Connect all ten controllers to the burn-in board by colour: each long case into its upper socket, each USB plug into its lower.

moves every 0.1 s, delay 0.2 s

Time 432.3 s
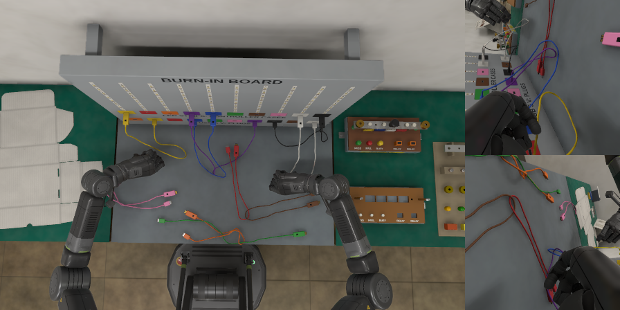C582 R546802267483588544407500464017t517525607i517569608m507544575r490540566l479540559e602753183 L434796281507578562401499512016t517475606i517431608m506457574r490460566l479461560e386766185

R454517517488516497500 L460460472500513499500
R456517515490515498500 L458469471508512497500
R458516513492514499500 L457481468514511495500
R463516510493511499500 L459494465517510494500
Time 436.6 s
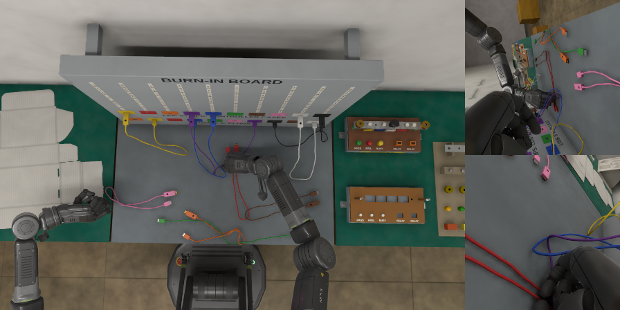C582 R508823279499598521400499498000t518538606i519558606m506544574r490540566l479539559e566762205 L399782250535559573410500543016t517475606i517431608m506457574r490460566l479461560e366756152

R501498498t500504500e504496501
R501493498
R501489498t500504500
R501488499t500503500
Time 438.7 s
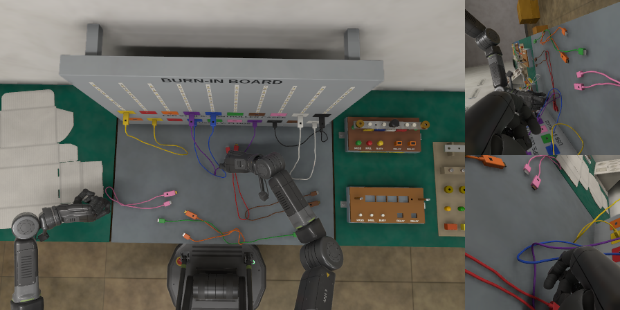C582 R508814278500598521400500498018t517524608i516571610m507544574r490540566l479539560e571759206 L399782250535559573410500543016t517475606i517431608m506457574r490460566l479461560e366756152

Rt499477502
Rt498488499i501508499
Rt498495499
hold
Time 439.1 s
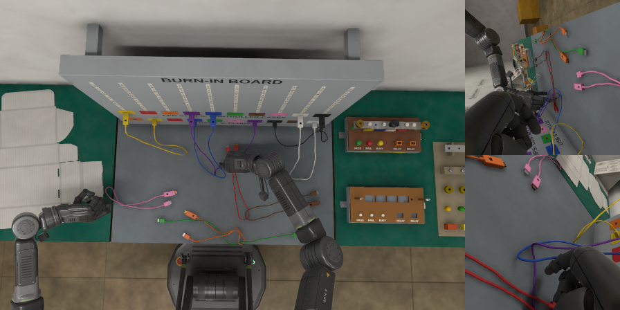C582 R508814278500598521400500498065t517493624i515602625m507544574r490540566l479539560e571759206 L399782250535559573410500543016t517475606i517431608m506457574r490460566l479461560e366756152

hold
R501488500t500508502i500492502
R501476500502501500500t500513502i500486502
R500463503505504500500t500515501i500484501
R500462506508506500500t500511500i500488500
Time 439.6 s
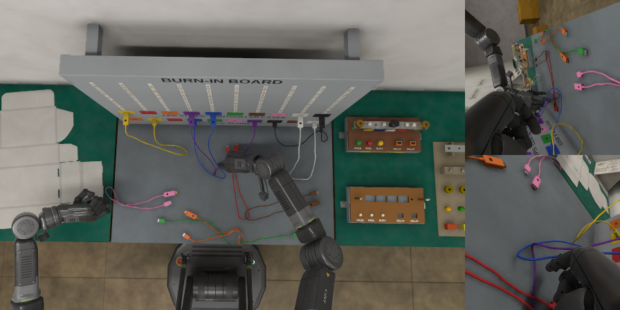C582 R508814278500598521400500498069t515490623i515604624m507544574r490540566l479539560e571759206 L399782250535559573410500543016t517475606i517431608m506457574r490460566l479461560e366756152

R501475517509507500500t500509499i500490499
R502495526509507500500t500510500i500488500
R502512528507506500500t500512500i500488500
R503519524506504500500t500511500i500488500
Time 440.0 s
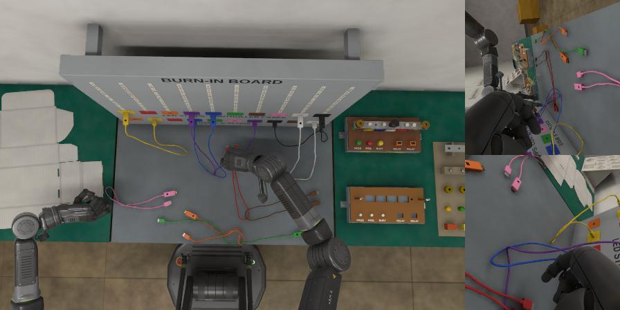C582 R508801282502595530400500504043t515506625i515585625m507544574r490540566l479539560e575756206 L399782250535559573410500543016t517475606i517431608m506457574r490460566l479461560e366756152

R504520518t500509500i500495500
R503516512t500508500i500495500
R501509507t500502499i500495499m500500499l500500499
Rt500500499i499499500m499500500l501500500
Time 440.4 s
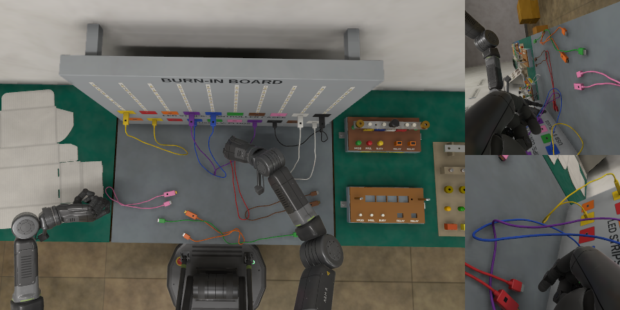C582 R509807292504593537401500510023t515519625i516571625m507544574r490540566l479539560e570757208 L399782250535559573410500543016t517475606i517431608m506457574r490460566l479461560e366756152

Rt500502500i500499500
Rt501511498i501491498m500500499r500501498l500500499
Rt500500501i500499500m501500500r499500500l500499500
R501504499t499502501i499500501r500500501l500500501
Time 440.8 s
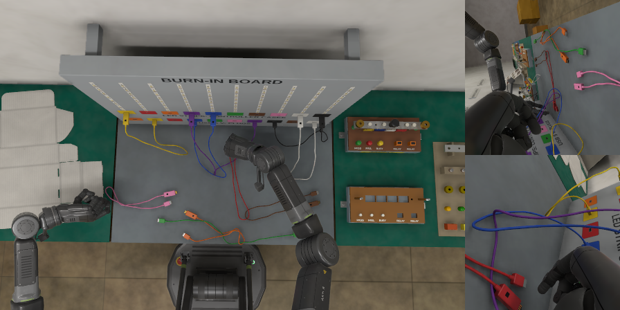C582 R509809294504593537401500510019t515522624i515569625m506544574r490540566l479539560e567757209 L399782250535559573410500543016t517475606i517431608m506457574r490460566l479461560e366756152

R501511499t500502500i500499500r500500501l501500500
R501517499t500502500i499500500m499500501l500501500
R501518499
R501517499
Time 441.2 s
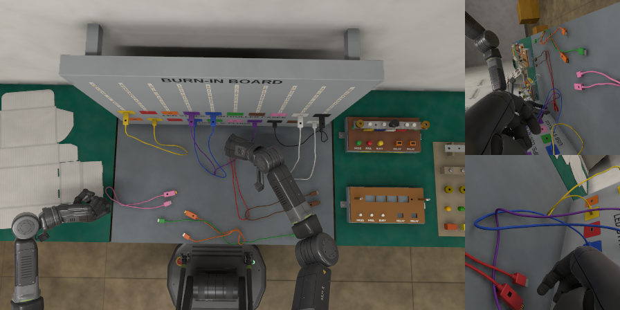C582 R509811294504593537401500510013t515527624i515566625m507544574r490540566l479539560e567758209 L399782250535559573410500543016t517475606i517431608m506457574r490460566l479461560e366756152

R501514499i500501500l500499500
R501509499
hold
hold
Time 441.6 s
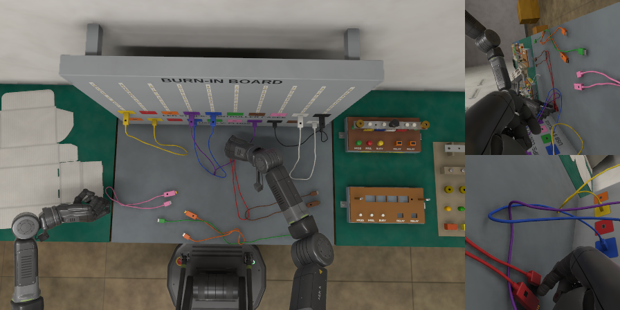C582 R509818294504593537401500510012t515527624i515566625m506544575r490540566l479539560e564759208 L399782250535559573410500543016t517475606i517431608m506457574r490460566l479461560e366756152

Ri500501501
hold
Rt501503500i500499500
Rt500505500i500495500
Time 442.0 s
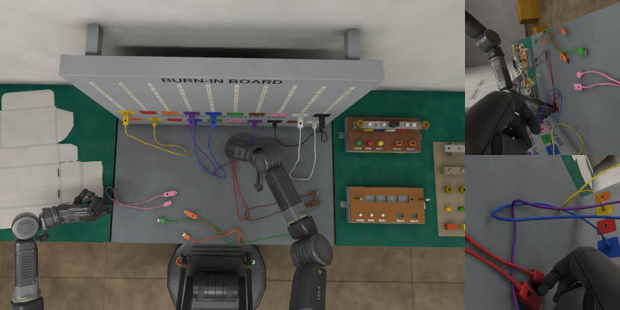C582 R509819294504593537401500510012t515527624i515566625m506544575r490540566l478539560e564760208 L399782250535559573410500543016t517475606i517431608m506457574r490460566l479461560e366756152

Rt500505500
Rt500505500i500495500
Rt501505500i501493500
Rt501501499i501497499
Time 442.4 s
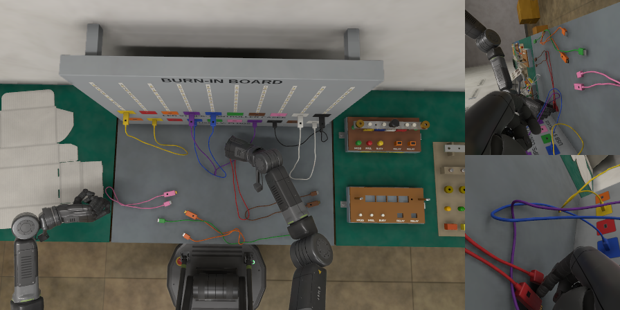C582 R509819294503593537401500510007t515531624i515564626m506544575r490540566l478539560e564760208 L399782250535559573410500543016t517475606i517431608m506457574r490460566l479461560e366756152

Rt501508497i502490496m500500498r500500499l500501499
Rt502516495i503483494m500500497r500500497l501500497
Rt502520493i503480492l501501497
Ri503481493m500500497r500500497
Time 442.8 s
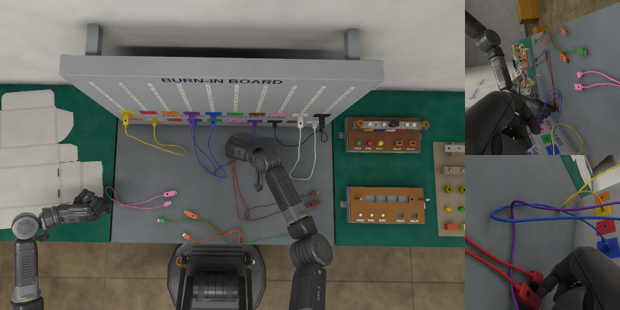C582 R509819294503593537401499510005t515532624i516562626m506544574r490540566l478539559e564760208 L399782250535559573410500543016t517475606i517431608m506457574r490460566l479461560e366756152

Rm500500497r500500497l501500498
Ri503481493m500500497l500500498
Rm500500497r500500497l500500498
hold
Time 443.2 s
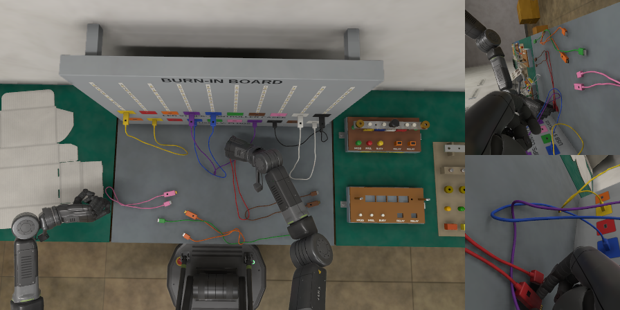C582 R509819294503593537401499510004t515534624i515561625m506544570r490540561l479539556e564760208 L399782250535559573410500543016t517475606i517431608m506457574r490460566l479461560e366756152

Rm500500497r500501497l500501498
R502498499
R502495499m500500497l500501498
R502490500t502516495i503483494m500500497r499501498l500501498
R501487500t501510497i502489497
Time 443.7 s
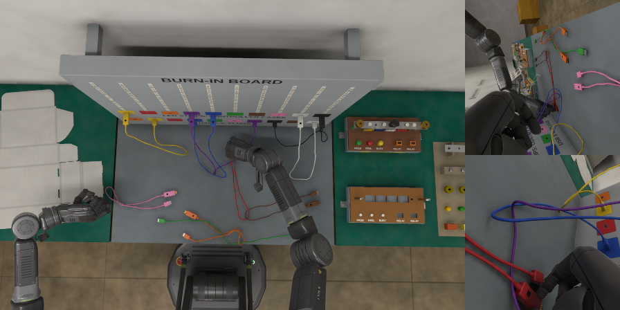C582 R509819294504593537401500510004t515534624i515561625m506544566r490541558l479541553e564760208 L399782250535559573410500543016t517475606i517431608m506457574r490460566l479461560e366756152

Rt501508498i502491498m500501498l500501499
R500496499r500502499
Ri501490497
hold
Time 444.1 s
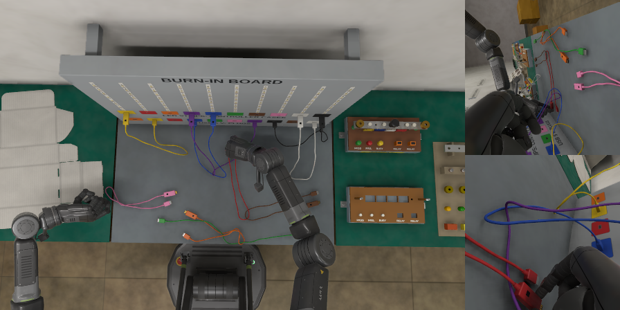C582 R509816294504593537401500510005t515533624i516561626m506545563r490542556l478542551e565759208 L399782250535559573410500543016t517475606i517431608m506457574r490460566l479461560e366756152

R501499499
R501497499
R501491497
R503484495
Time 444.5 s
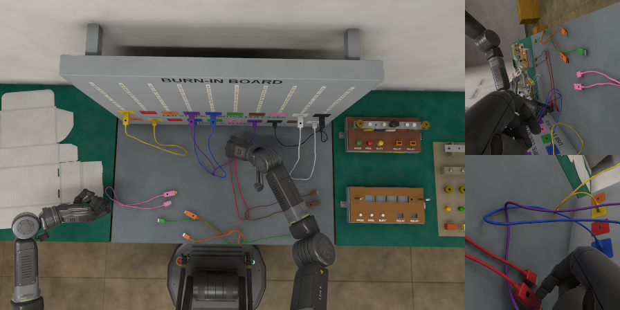C582 R509815294504593537401500510005t515533624i516561626m506545563r490543556l478542551e565759208 L399782250535559573410500543016t517475606i517431608m506457574r490460566l479461560e366756152

R507479490500502500500
R513480485500505500500
R521485479500508500500
R529490477500510500500
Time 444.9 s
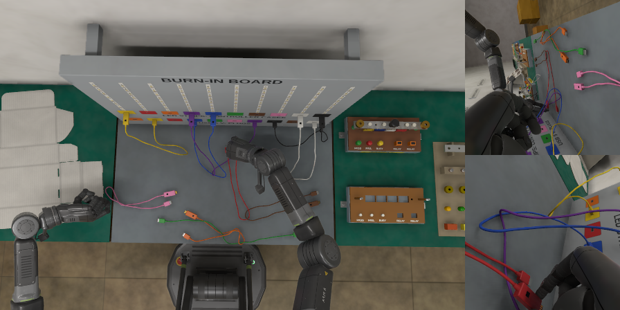C582 R511809292504593537401500512005t515533624i515561626m506545563r490543556l478542551e569758207 L399782250535559573410500543016t517475606i517431608m506457574r490460566l479461560e366756152

R539496480500512500500t500510497e536500475
R545501487500513500500t500512496i502488496
R547506494500513500500t501514495i503486495
R543509498500512500500t501510497i502489497
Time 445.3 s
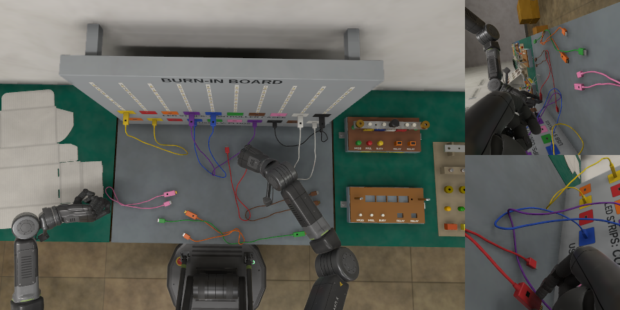C582 R523806284510593536403500526005t515533624i515561626m506545563r490543556l478542551e582759199 L399782250535559573410500543016t517475606i517431608m506457574r490460566l479461560e366756152

R538512501500510500500t501509498i501491497
R533514502500508500500
R525517502500506500500
R516518501500504500500t501510497
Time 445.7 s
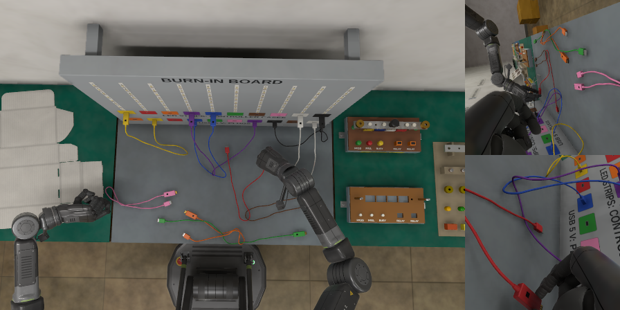C582 R539810283515593534409500541005t514533624i516561626m506545563r490543556l478542551e590759192 L399782250535559573410500543016t517475606i517431608m506457574r490460566l479461560e366756152

R508518500
R503514500
R501508500
hold
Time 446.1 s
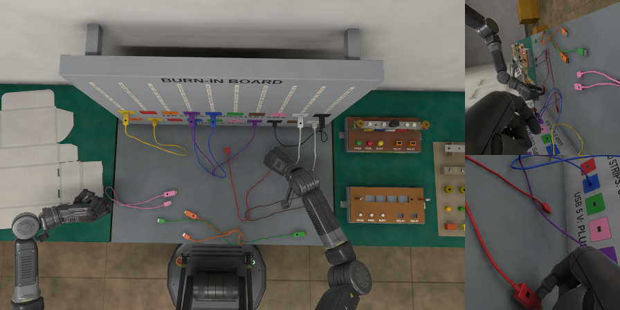C582 R545817284517593533411500545005t515533624i516561626m506545563r490543556l478542551e591760189 L399782250535559573410500543016t517475606i517431608m506457574r490460566l479461560e366756152

hold
Rt501508498i501491498
Rt500504499i500496499
Rt500499500i500500499
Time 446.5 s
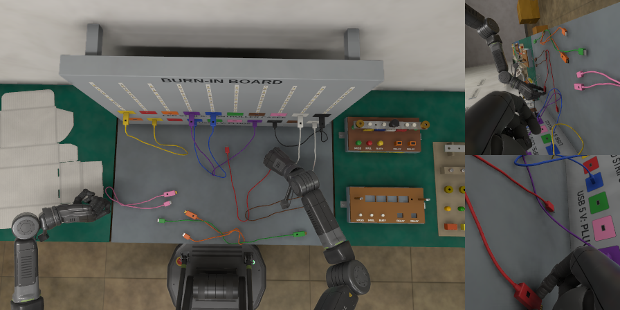C582 R545819284517593534411500545005t515533624i516561626m506545563r490543556l478542551e590760189 L399782250535559573410500543016t517475606i517431608m506457574r490460566l479461560e366756152

Rt500499500i500501500
Rt500498500i500502500
Rt500498500i500502500
Rt500496500i500504500
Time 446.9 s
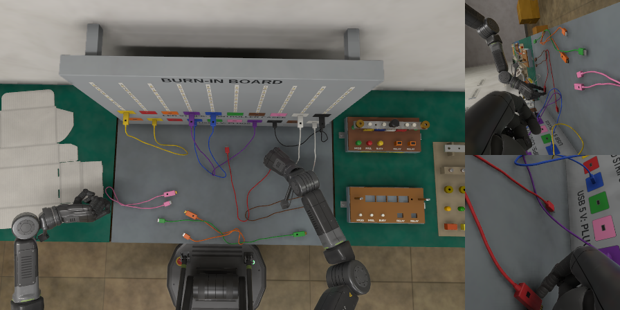C582 R545819284517593534411500545008t514531624i515563626m506545563r490543556l478542551e590760189 L399782250535559573410500543016t517475606i517431608m506457574r490460566l479461560e366756152

Rt501495500i500506500m500498504r500498504l500498503
Rm500499504l500499503
Ri500502500m500500505r500498507l501498506
Rt500499500m500500506r500500504l501500504
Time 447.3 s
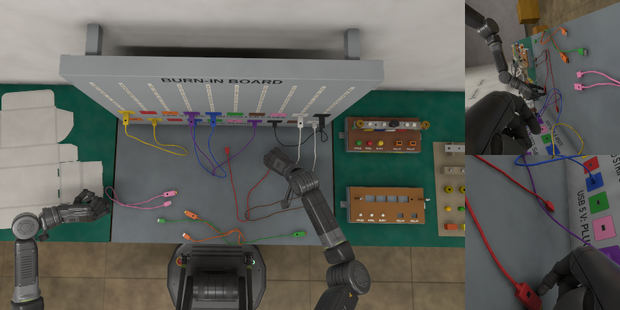C582 R545819284517593534411500545015t515526624i515568626m506544566r490541559l478541553e590760189 L399782250535559573410500543016t517475606i517431608m506457574r490460566l479461560e366756152

R502494497t500499500m500500503r500500502l500500503
R505485494m500500502r500500502l500500502
R508476491502501500500m500500502
R510470487503502500500r500500502
